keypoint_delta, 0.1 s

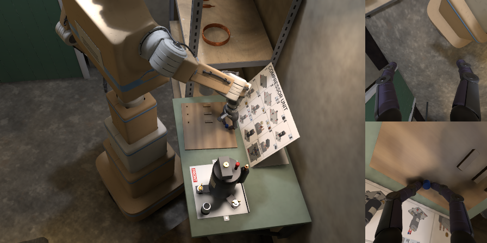R 278 1355 867, 0 100 0, -61 0 79, 19, tips 0 -18 146, 0 18 147. L -376 1454 1227, 2 100 9, -13 9 -99, 126, tips 0 74 146, 0 -73 147. Base. Camera 2181, 3 84 55, 100 -4 0

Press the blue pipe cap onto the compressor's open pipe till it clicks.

R500500500489500515512500485t500506500i500494500 L500500500500500500500500500t500501500i500500500
